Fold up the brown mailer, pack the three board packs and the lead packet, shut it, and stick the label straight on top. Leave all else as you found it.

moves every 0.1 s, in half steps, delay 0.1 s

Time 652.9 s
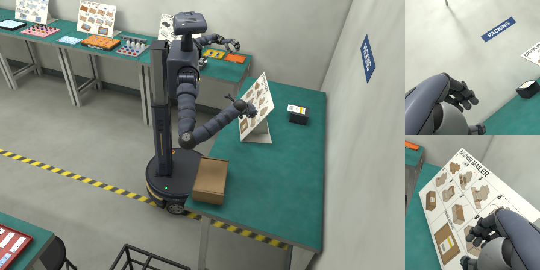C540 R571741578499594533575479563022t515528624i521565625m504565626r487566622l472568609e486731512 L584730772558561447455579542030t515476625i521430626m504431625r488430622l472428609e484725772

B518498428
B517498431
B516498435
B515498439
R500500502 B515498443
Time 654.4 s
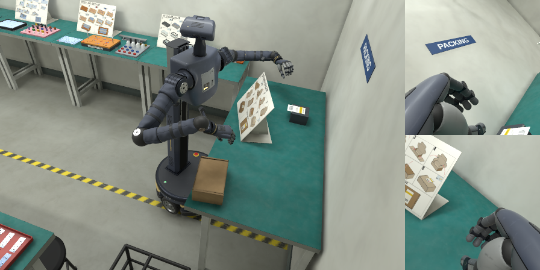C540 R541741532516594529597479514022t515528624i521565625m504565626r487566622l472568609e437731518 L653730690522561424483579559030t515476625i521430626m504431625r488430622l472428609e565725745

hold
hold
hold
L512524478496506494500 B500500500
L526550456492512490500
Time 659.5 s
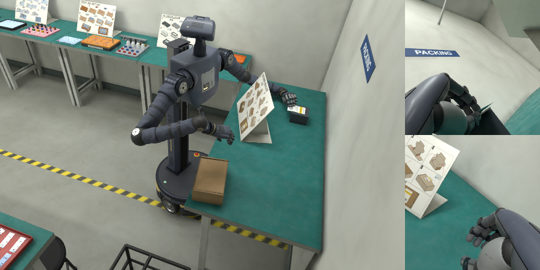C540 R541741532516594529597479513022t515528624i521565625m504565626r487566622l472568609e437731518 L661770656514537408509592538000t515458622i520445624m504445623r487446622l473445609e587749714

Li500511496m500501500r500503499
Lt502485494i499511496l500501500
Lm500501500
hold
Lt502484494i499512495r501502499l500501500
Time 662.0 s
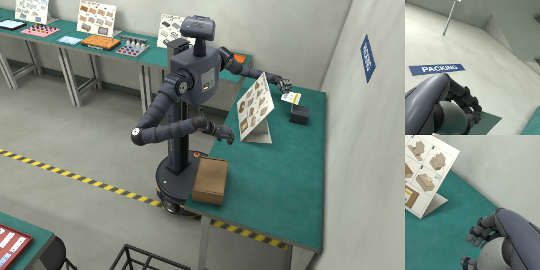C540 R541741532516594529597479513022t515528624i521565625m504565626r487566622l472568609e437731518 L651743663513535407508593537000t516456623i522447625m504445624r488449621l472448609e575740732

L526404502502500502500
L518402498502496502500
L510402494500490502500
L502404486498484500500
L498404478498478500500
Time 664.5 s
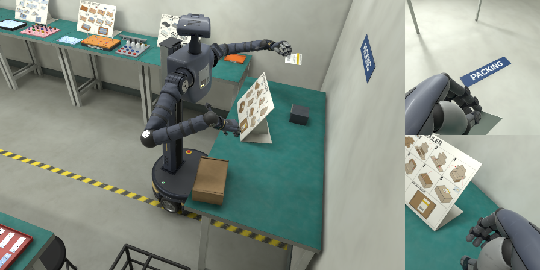C540 R550741548511594531593479531022t515528624i521565625m504565626r487566622l472568609e449731515 L642692688552539424485592537000t516456623i522447625m504445624r488449621l472448609e549721759

L498500502 B472498565
R500500500 Li501513494m500503499 B470498569
B469498572
B468498575
B466497579
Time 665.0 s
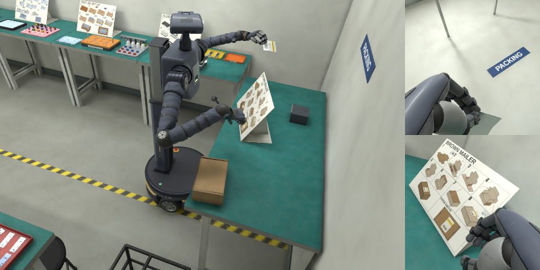C540 R558741576501594533580479556022t515528624i521565625m504565626r487566622l472568609e471731516 L605692737572539442475592531000t515456623i520447624m504446624r488449621l472448609e493721779

B465497581
B465497581
L498498500 B465497582
B464497583
B464497582
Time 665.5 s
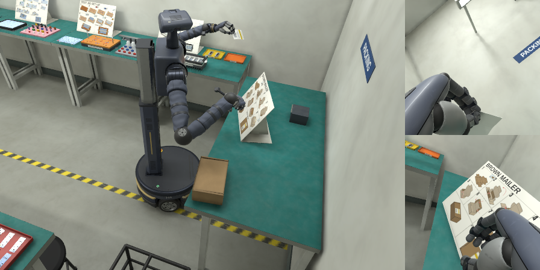C540 R557741608491594532559479578022t515528624i521565625m504565626r487566622l472568609e493731524 L551692776586539467467592522000t515456623i520447624m504446624r488449621l472448609e431721780

B465497581
B466497579
B467497576
B469497573
B470497569
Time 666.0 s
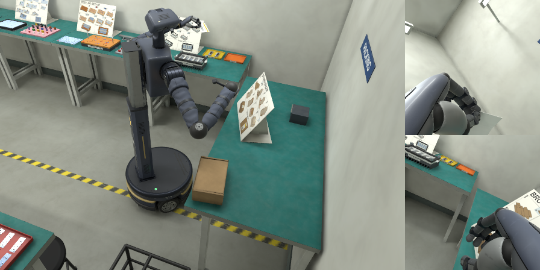C540 R546741636482594527532479592022t515528624i521565625m504565626r487566622l472568609e511731537 L491692795592539495462592511000t515456623i520447624m504446624r488449621l472448609e375721764

B472498564
B474498559
Lt503488495i500513494 B476498556
L504500498 B478498551
B481498544
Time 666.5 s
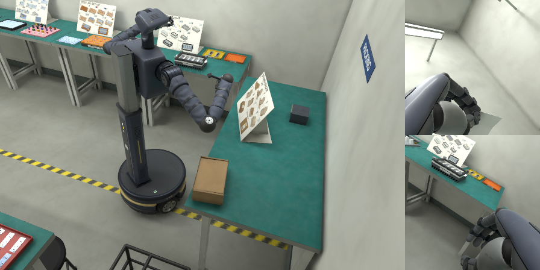C540 R533741655476594523511479597022t515528624i521565625m504565626r487566622l472568609e520731550 L443691797591539516460592502000t515457623i520447624m504446624r488449621l472448609e337721740

B484498537
B487499530
R502500498 B490499524
L504500502 B493499518
L504500502 B497499511
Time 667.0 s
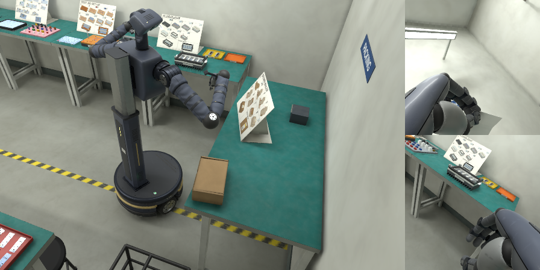C540 R525741662474594520501479598022t515528624i521565625m504565626r487566622l472568609e524731557 L421691794589539525460592498000t515457623i520447624m504446624r488449621l472448609e322721727

R502502500 B498499503
L504500500 B494499494
B485499481
B476500465
R494496492 L496496492 B468500450
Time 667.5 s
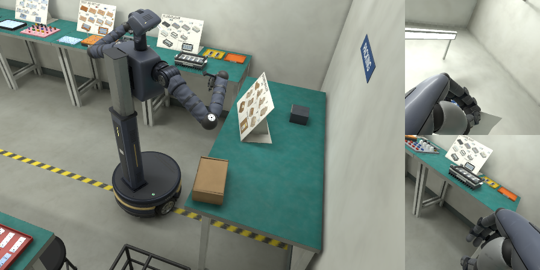C540 R522742654474594521504480598022t515528624i521565625m504565626r487566622l472568609e517731549 L423692790589539522460592499000t515457623i520447624m504446624r488449621l472448609e321721725

B461502438
L502498498 B455503428
R500500498 B450504421
B446504418
R496498498 B443505416
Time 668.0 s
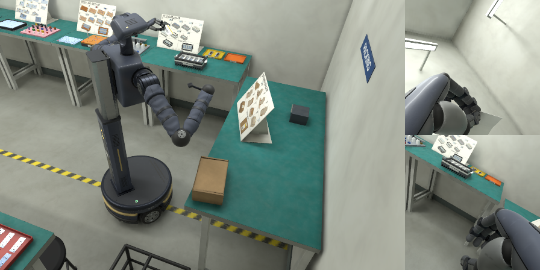C540 R505742611480594526527479594022t515528624i521565625m504565626r487566622l472568609e474731511 L442691766592539500461592509000t515457623i520447624m504446624r488449621l472448609e327720729

L498500500 B443506415
B443506417
B445505423
B449505430
B454504437
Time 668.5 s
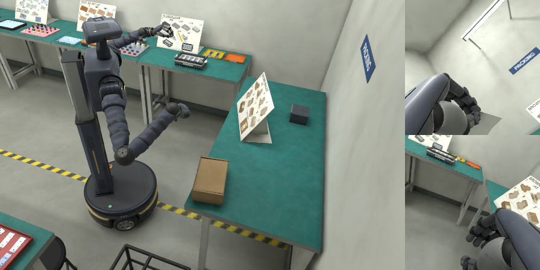C540 R471741567489594531553479582022t515528624i521565625m504565626r487566622l472568609e413731480 L456691734588539473465592520000t515457623i520447624m504446624r488449621l472448609e336720732

L500502504 B460504447
B468503458
R504500504 B476503470
B484502483
L502502504 B493502493
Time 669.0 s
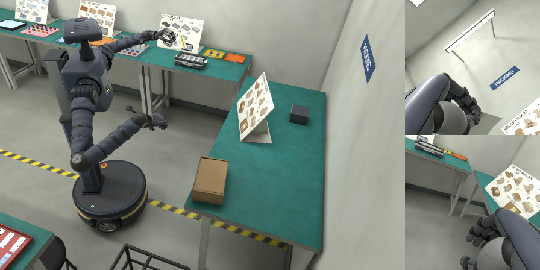C540 R449741549494594533565479573022t515528624i521565625m504565626r487566622l472568609e378731471 L459691716583539460469592525000t515457623i520447624m504446624r488449621l472448609e340721733

R504502502 B503502494
B513502484
B522501469
L508502496 B530500454
R502502496 B537500442
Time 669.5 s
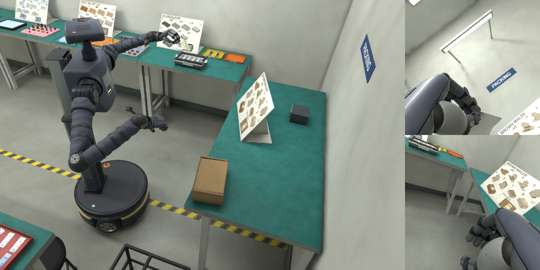C540 R454741543496594533570479569022t515528624i521565625m504565626r487566622l472568609e378731470 L474691710580539455470592527000t515457623i520447624m504446624r488449621l472448609e356721733

L504500496 B544499434
L504500498 B550497425
R502502498 B554496419
Lt503489496i500514494 B557496417
B559495416
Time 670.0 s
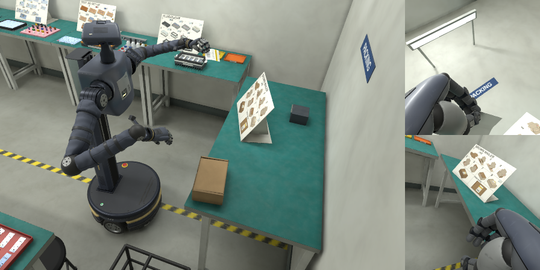C540 R463741516504594533585479549022t515528624i521565625m504565626r487566622l472568609e372731465 L525692672566539436478592533000t515457623i520447624m504446624r488449621l472448609e417720725

L498498496 B559495416
B557495419
B554495424
B550495430
L496498502 B545496440
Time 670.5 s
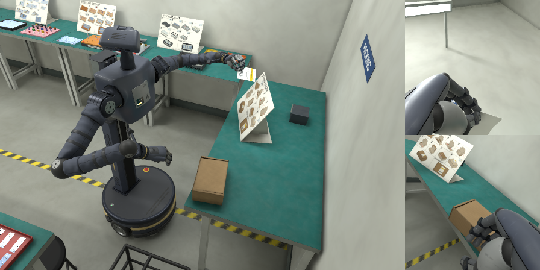C540 R465742484513594530595479523022t515528624i521565625m504565626r487566622l472568609e362731461 L569692616545539420488592538000t515457623i520448625m504446624r488449621l472448609e480720697

B538497451
R498498502 B530497462
L496498506 B522498473
R498498504 B513498487
R500498504 L496498508
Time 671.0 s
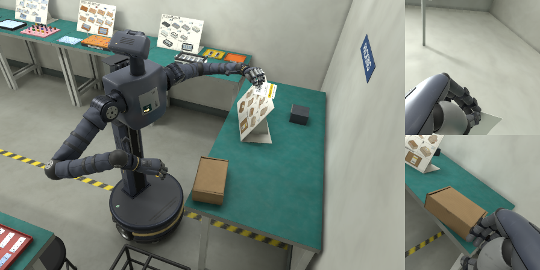C540 R463742469517594528597479510022t515528624i521565625m504565626r487566622l472568609e358731460 L583692586534539415494592540000t515457623i520448625m504446624r488449621l472448609e505720680

hold
hold
hold
hold
hold
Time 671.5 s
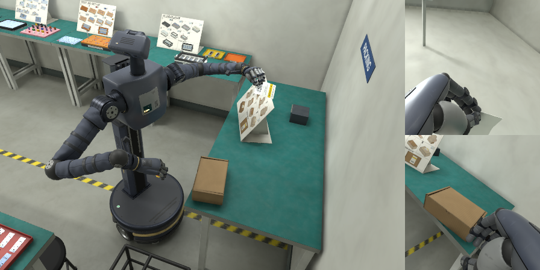C540 R463741470517594528597479510022t515528624i521565625m504565626r487566622l472568609e359731459 L583691587535539415494592540000t515457623i520448625m504446624r488449621l472448609e505721679

hold
hold
hold
hold
L484536486490510504500 B500500500
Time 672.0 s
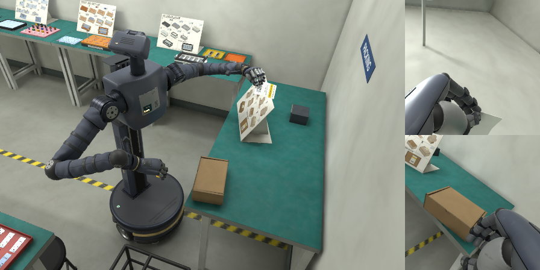C540 R463741470517594528597479510022t515528624i521565625m504565626r487566622l472568609e359731460 L583691587534539415494592540000t515457623i520448625m504446624r488449621l472448609e505721679

L468572472480520506500
L462576464472524506500
L462562460468522504500
L462550458466518504500
L462540458466514504500
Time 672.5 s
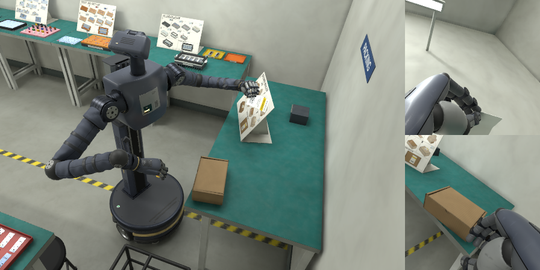C540 R463741470517594528597479510022t515528624i521565625m504565626r487566622l472568609e359731459 L573708577516516403495599516000t515457623i520448625m504446624r488449621l472448609e502742668

L464534458466510504500
L468530458466508506500
L470526456466506508500
R504500500500498500500 L472522456466504508500
R524498498500490504500 L474516460468502508500
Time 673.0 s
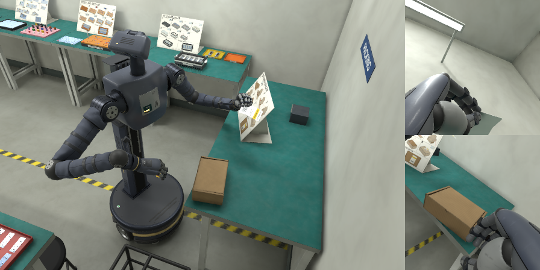C540 R463741470517594528597479511022t515528624i521565625m504565626r487566622l472568609e359731459 L564714565510484402490598483000t515457623i520448625m504446624r488449621l472448609e496762649

R548494498498482508500e582518465 L480514464474500510500
R564494499496478510500t500501500l501499500e616534467 L482516462476498512500
R578494501494472512500e634528469 L480520454472496514500
R586494503492468512500 L477520444470494518500
R588498505490468510500 L473522436472492522500e445530411
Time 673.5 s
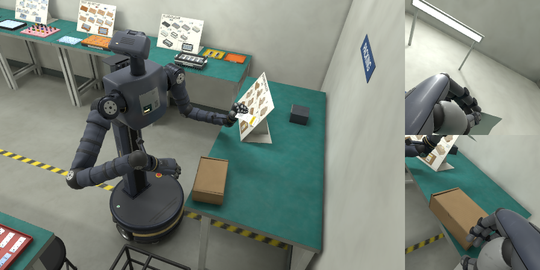C540 R478740470503596527595489531021t515529624i521565625m504565626r487566622l473567609e382736452 L559717554514462408481590460000t515457623i520448625m504446624r488449621l472448609e488771633

R588502507488468508500i500499500m500499500r500499500 L471524428476492526500e449520427
R588506509488468508500 L467528422482490530500e451512439
R588512511486468506500 L463532416488490530500e451508445
R584518511486466504500 L459536414496492532500e452504454
R578522509486466504500t500501500i500499500m500499500l500499500 L453536414504494530500e454502462
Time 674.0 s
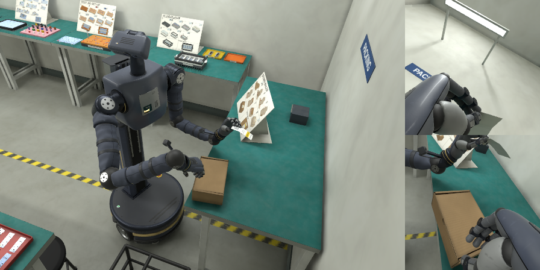C540 R504743472487598513579502562020t515529624i521564625m504564625r487565622l473567609e423731452 L550725531536454419462572442000t515457623i520448625m504446624r488449621l472448609e471777610

R572524507486468506500t501506499i500497499m500498499 L447538415510494528500e458500472
R566526505484468506500t500501500i500499500m500499500 L445538419516496524500e464498480
R560524503484468504500 L441540423520498520500e470496488
R556522499486468504500 L439542427524500518500e474496492
R550520495486466504500 L435544431530500514500e476498498
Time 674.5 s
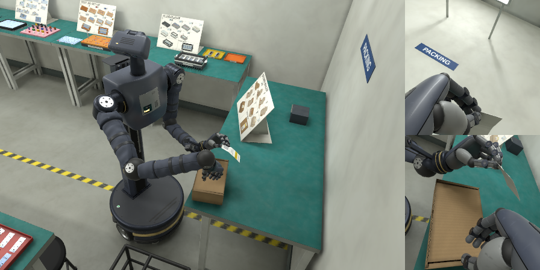C540 R520749472481598497558514580017t515531624i521563625m504563625r487565622l473566609e442724458 L537736511546472416449570449000t515457623i520448625m504446624r488449621l472448609e462776605

R542516492486468502500e554452525 L435542439530502510500e478498500
R530510492488474498500e536460516 L446536457526502506500e484498504
R522506490490480496500 L458530470522502502500e490498506
R518508490492482496500 L462526474520502500500e492500506
R516506492494484498500 L468522478518502500500e494500504
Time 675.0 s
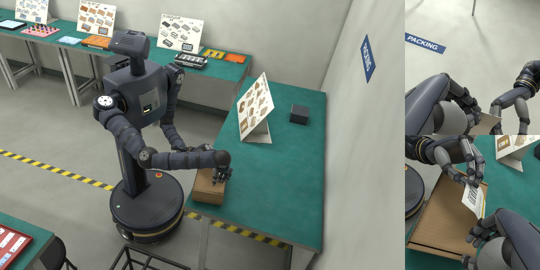C540 R530753469484597480535524591018t515531624i521563625m504563625r487565622l473566609e457713465 L521748497547498412443576469000t515457623i520448625m504446624r488449621l472448609e457776604

L482512488
hold
hold
R500500498500498500500
hold
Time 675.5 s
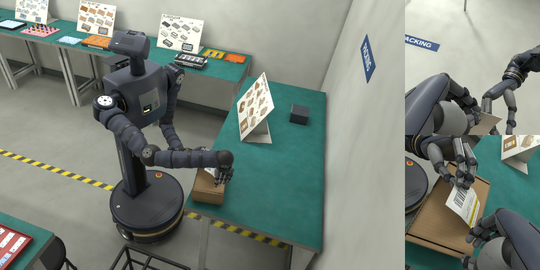C540 R531754468485597479531525592018t515531624i521563625m504563625r487565622l473566609e458712467 L519749495546502411443577472000t515457623i520448625m504446624r488449621l472448609e456776605

hold
R500506508 L502508498500502502500
R500510514 L502516496e514502504
R502512516 L500520496502502504500e514502504
R502510514 L498520498502500508500e506500504
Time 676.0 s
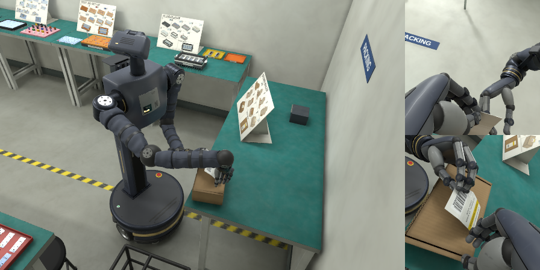C540 R531755470485596478531525592018t515531624i521563625m504563625r487565622l473566609e458714467 L519752494545504411441577473000t515457623i520448625m504446624r488449621l472448609e458776605

R502510514 L494520500502500510500e498500504
R500510512 L492518500502500512500e492500504
R500510512 L492518500502500512500e488498504
R502508510 L494518502502500512500t504488495m500502499e488498504
R502504506 L496512502e492500504
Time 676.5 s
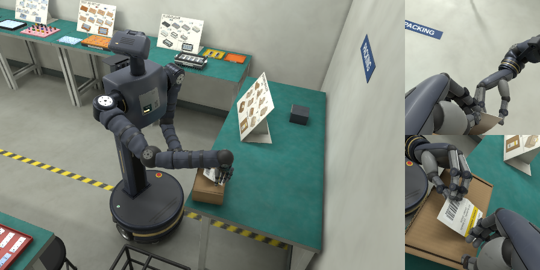C540 R532758473485596478531525592018t515531624i521563625m504563625r487565622l473566609e458716468 L517758494545510411434570475000t515457623i520448625m504446624r488449621l472448609e456776606

Le498500500
hold
hold
R502508522 L500502498e510502502
R504514542 L502502498500500498500e520504504
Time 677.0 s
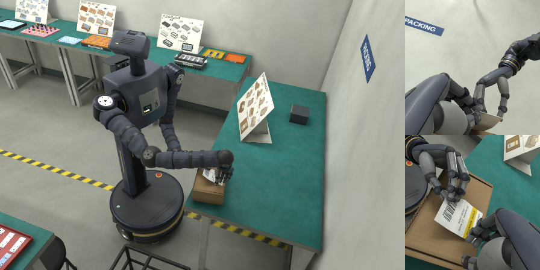C540 R532758474485596478531525592018t515531624i521563625m504563625r487565622l473566609e458716468 L517758494544510411433570475000t516457623i520448625m504446624r488449621l472448609e456776606

R504518544 L504502500e524504504
R504518536 L504504500500500496500e524502506
R502518526 L502504500e524502504
R500518518 L502502500500500498500e522502504
R500516510 L502502500500500498500e512502502
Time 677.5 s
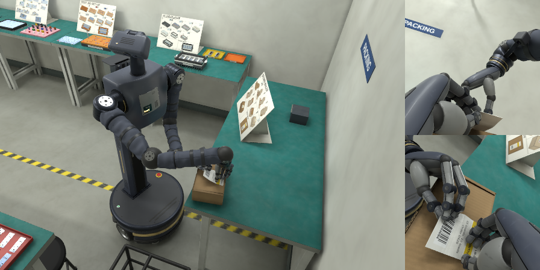C540 R532764484485596478531525592018t515531624i521563625m504563625r487565622l473566609e458721470 L518759494545509411435571475000t516457623i520448625m504446624r488449621l472448609e463777608

R500512502
R500512498
R500512498
Rm500501500
Ri500502500m500503501
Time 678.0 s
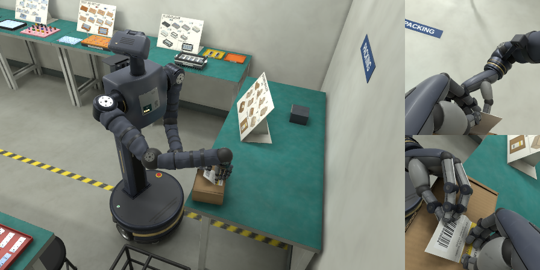C540 R532766485485597479531525592016t515530624i521562625m504561624r487564622l473566609e458722471 L518759494545509411435572475000t516457623i520448625m504446624r488449621l472448609e463777608

hold
Ri500502501m500504501
Ri500502501m500504502 Lt502491497i500510495m500501499
R500508498i500503501m500504502 Lt501497499i500504499m500501500
R500510498m500504502 L500498500t500501500i500499500m500499500r500499500l500499500
R500512498m500505502 Lt500502500i499498500m500498500r500497500l500497500
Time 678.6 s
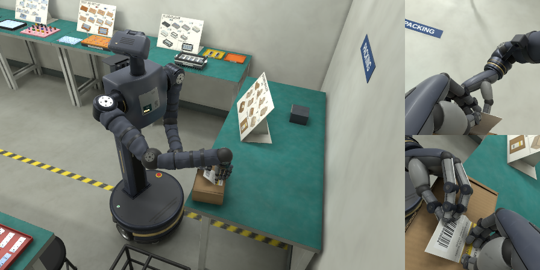C540 R533766485485597479531525592017t515530624i521562625m504562624r488564622l473566609e458722471 L518759494545509411435572475000t515458623i521447625m504446624r488449621l472448609e463777608

R500514498 L502496498t501500500i499500500m500499500r500499500l500499500
Ri500504501 L500496498t501501500i500499500m500499500r500499500l500499500
R500516498m499506503 L496494500t501504500i500496500m500496500r500497500l500497500
Ri500505502m499507503 L490490502t502509501i500491500m500494501r500491500l500490500
Ri500506502 L484484502i500494500m500497501r500492501l500493500e498500506
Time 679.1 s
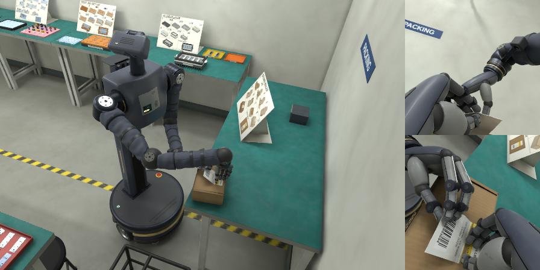C540 R533766485486597479531525592016t515530624i521561624m504561624r488563621l473566609e458722471 L517758495545509411435572474005t512463623i520444625m504442624r488445621l472444609e462777608

Rm499508503r500501500 L478480504t506509500i500494500m500495501r500491501l500492500
Ri500508502m499509504 L474476510t510506500i501496500l500494500
L466466528t514505500i501495501m500495501r499495500l500494500
R496514496i500509502m500510504 L460460548t517501500i500496501m500496501r499496500l500495500
Ri500509502m500510504 L459462574t517500499i500496500m500495500r500496500l500496500
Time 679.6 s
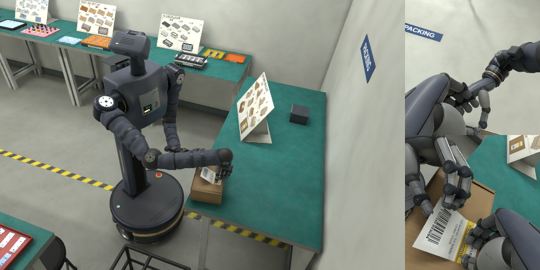C540 R533766485486597479530524592016t515530624i521561625m504562625r488564621l473566609e458722471 L513754497545509411436572474028t507479624i521435625m504436625r488434622l472433609e460776611

R496516498 L469474590t507501499i500495500m500495500r500495500l500495500
R496514498 L475478594
R494514498 L477478592t498503500i500496500m500496500r500496500l500496500e505474598
R486514500 L487480574t497503501i500497500e517478580
R478514502498500502500 L499482554t496504501i500496500m500496500r500496500l500496500
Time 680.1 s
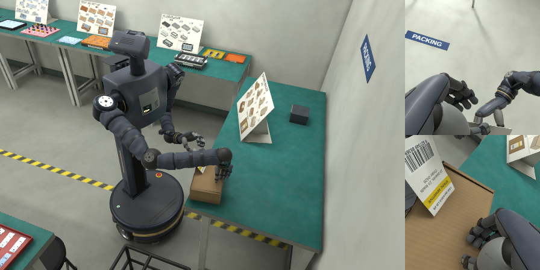C540 R532765485486597479531525592019t515530624i521565626m504564625r488564621l473566609e457722470 L503745523545509411435572475037t522480623i521428625m504428626r487427622l472425609e454770638

R472514502i501505501 L504484542t495503501
R470514502500500502500i501504501m501508503 L504484540t496504500i500496500m500496500r500496500l500496500
R472514502500500502500 L504484542t496503500
R474514502500500502500 L504484538
R482514500i501502500 L504490522
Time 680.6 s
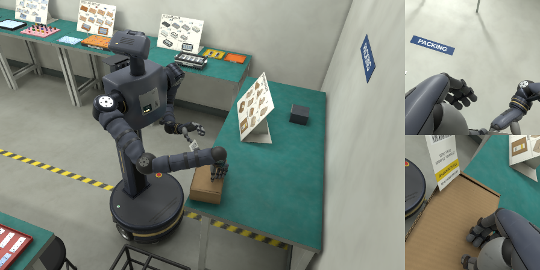C540 R527765486488597478531525592020t515530624i521566626m504565626r488564621l473566609e451726466 L504740535545509411435572475048t515486624i521423625m504423626r487422622l472420609e454764650

Rm500506502 L502496506t499500500
Ri501501500 Lt499499500
Lt500499500
Ri500500501m500505503 Lt500498500
Ri500499501
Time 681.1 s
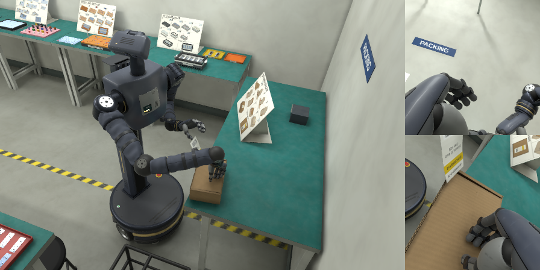C540 R526766486488597478531524592020t515530624i522566626m504565625r488564621l473566609e451727466 L504739537545509411435572475048t514486624i521423625m504423626r487422622l472420609e455764651

Rm500504502 Lt501498500
hold
Ri500499500
hold
Ri500499499m501504502 Li500502500m500502500r500502500l500502500
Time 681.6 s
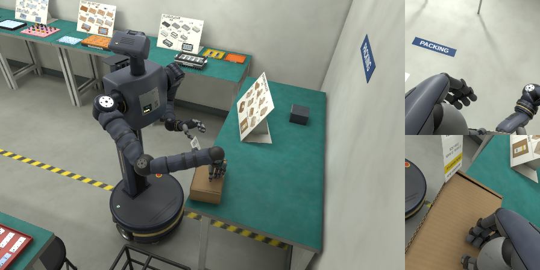C540 R526766486488597479531524592019t515530624i521564626m504565626r488564621l473566609e451727466 L504739537545509411435572474046t515484624i521423625m504423626r487422622l472420609e455764651

R496506496 Lt500497500m500501500r500506500l500506500
R498498496m500504502 Lt501492499i500504499m500502499r500506500
R498488496500502502500m500503502 L500500500
R500480498 Lt500494500i500503500m500503500r500503500l500503500
R502478494m500498499 Lt500497500i500502500
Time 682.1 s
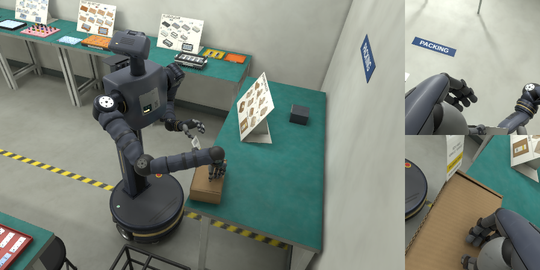C540 R525764486487597479532524592020t515530624i521563625m504568627r488564621l473566609e451726465 L504739537545509411435572475036t516477624i521427625m504425625r488428622l472426609e455764651

R504480486m500496498 Lt500497500i500503500m500503500r500503500l500503500
R506482476 Lt500496500i500504500m500503500r500503500l500503500
R506486468500500502500 Lm500503500r500503500l500503500
R506486464 Lt500497499i500503500m500503500r500503500l500503500
R506486462 Lt500497499i500503500m500504500r500504500l500504500
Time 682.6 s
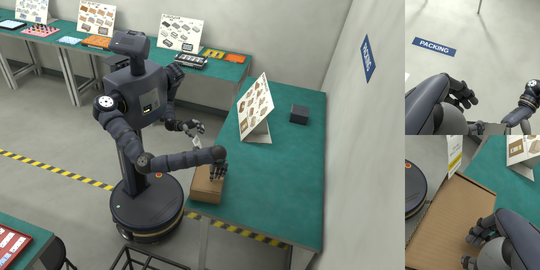C540 R527759480486597479532525591018t515530624i521563625m504564626r488564621l473566609e453721465 L504739537545509411435572475026t516472624i521431625m504430625r488433622l472431609e455764651

R506486462 Li500503500
R508488462500500502500 Lt500498500
R506492474 Lt500498500i500502500m500502500r500502500l500502500
Lt500498500
Lt500498500i500502500m500502500r500502500l500502500
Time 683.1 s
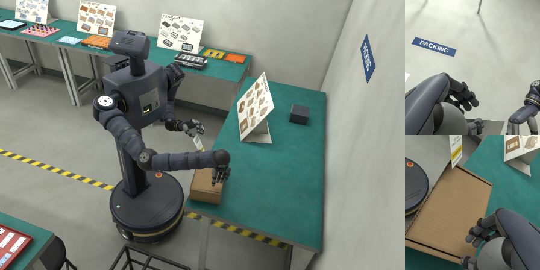C540 R528756471485597479532525592018t515530624i521563625m504564626r488564621l473566609e455717465 L504739537545509411435572475018t516468623i521435625m504434625r488437622l472435609e455764651

Lt500497500i500502500r500502500l500502500
Lm500502500r500502500l500502500
Lt500498500i500502500m500502500r500502500l500502500
Lt500498500i500502500m500502500r500502500l500502500
Lt500498500i500502500m500502500r500502500l500502500
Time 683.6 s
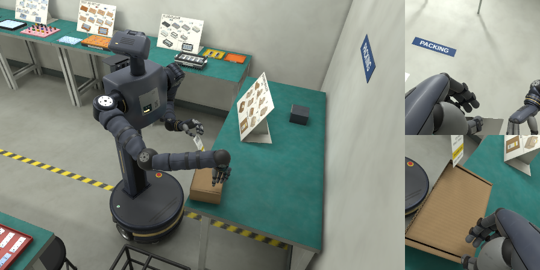C540 R528756471485597479531525592018t515530624i521563625m504564626r488564621l473566609e455717465 L504739537545509411435572474013t516465623i521438625m504436625r488440622l472438609e455764651

Lt500498500i500502500m500502500r500502500l500502500
Lt500498499i500502499m500502499r500502500l500502500
Lt500498499i500502499m500502499r500502500l500502500
Li500502500
Lm500501500r500501500
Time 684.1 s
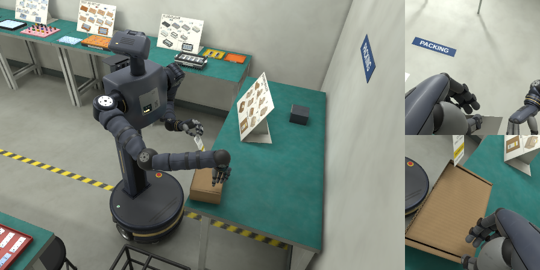C540 R528756471485597479531525592018t515530624i521563625m504564626r488564621l473566609e455717465 L504739537545509411435572474006t516462622i521441624m504440624r488443622l472441609e455764651

Lt499499500i500501500
Lt500498500m500501500
Lt500497500i500501500m500501500
Li500501500m500501500r500501500l500501500
Lt500498500i500502500m500501500
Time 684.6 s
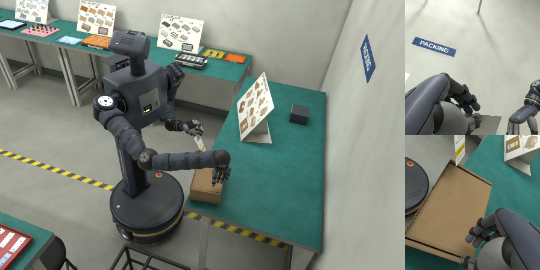C540 R528756471485597479531525592018t515530624i521563625m504564626r488564621l473566609e455717465 L504739537545509411435572475002t516459622i521443624m504441624r488444622l472442609e455764651

Lt500498500m500502500r500502500l500502500
Li500502500
Lt500498499m500502500r500502500l500502500
L500500498i500502499m500502500
R498500496 L508500478504500498500t500498499l500502500
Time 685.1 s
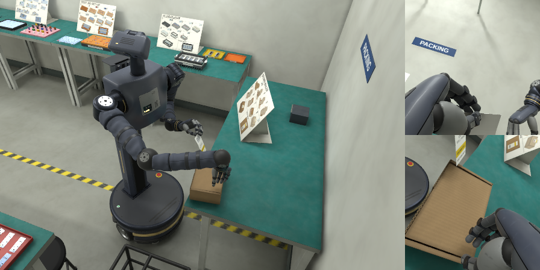C540 R528756471485597479531525592018t515530624i521563625m504564626r488564621l473566609e455717465 L504739537545509411435572474000t516457622i521445625m504444624r488446622l472444609e455764651

R496500492 L518498452508498496500t500498500r500501500
R494502488 L525498438510496494500t500497500i500502500e505534430
R494502488 L525498436512496494500e531534432
R494502490 L525500436512496494500t500499500i500501500e547532434
R494500492 L527500438512496494500t501498499i500501500e553528435
